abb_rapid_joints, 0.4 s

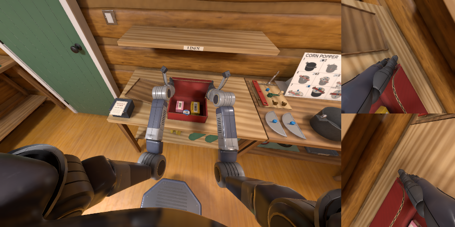R joints -3 30 -5 88 9 -58 100, 667 -81 188, 60 76 -26, 59 -63 -51, 27, tips 55 105 73, 26 140 101, 4 153 102, -18 145 98, -40 123 85. L joints -39 36 35 84 -6 -56 91, 668 16 185, 59 -77 -26, -59 -63 52, 28, tips 55 -105 72, 27 -143 97, 4 -153 102, -17 -145 98, -40 -123 85. Torso joints 583. Base. Head 8 53. Camera 108 10 636, 59 8 -80, 14 -99 0
T_ROB_R: MoveAbsJ [-3.0,29.8,-5.2,87.6,9.4,-58.3,100.0], vmax, fine, tool0;
T_ROB_R: g_MoveTo 27.0;
T_ROB_R: Set_thumb [55.4,105.0,72.8];
T_ROB_R: Set_index [26.1,140.5,100.8];
T_ROB_R: Set_middle [4.3,153.4,101.9];
T_ROB_R: Set_ring [-18.0,144.7,97.6];
T_ROB_R: Set_little [-39.7,123.4,84.7];
T_ROB_L: MoveAbsJ [-39.0,36.0,34.7,83.9,-6.0,-56.1,90.9], vmax, fine, tool0;
T_ROB_L: g_MoveTo 28.3;
T_ROB_L: Set_thumb [55.5,-104.9,72.3];
T_ROB_L: Set_index [27.0,-143.5,96.8];
T_ROB_L: Set_middle [4.4,-152.9,101.7];
T_ROB_L: Set_ring [-17.4,-145.1,97.5];
T_ROB_L: Set_little [-40.0,-122.7,85.0];
Set_torso [583.2];
Set_base [0.0,0.0,0.0];
Set_head [8.0,53.1];

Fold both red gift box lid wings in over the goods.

T_ROB_R: MoveAbsJ [-3.6,29.3,-5.5,87.7,9.2,-57.3,100.3], vmax, fine, tool0;
T_ROB_R: g_MoveTo 29.6;
T_ROB_R: Set_thumb [53.8,103.0,77.6];
T_ROB_R: Set_index [26.3,143.3,97.0];
T_ROB_R: Set_middle [4.0,152.7,101.8];
T_ROB_R: Set_ring [-17.2,144.0,97.3];
T_ROB_R: Set_little [-39.6,123.4,84.8];
T_ROB_L: MoveAbsJ [-40.0,35.0,34.4,84.0,-6.1,-54.1,91.4], vmax, fine, tool0;
T_ROB_L: g_MoveTo 30.4;
T_ROB_L: Set_thumb [54.5,-102.9,76.3];
T_ROB_L: Set_index [27.2,-143.1,97.0];
T_ROB_L: Set_middle [4.2,-152.7,102.1];
T_ROB_L: Set_ring [-17.5,-144.6,97.7];
T_ROB_L: Set_little [-40.1,-122.5,85.3];
Set_head [7.8,53.1];
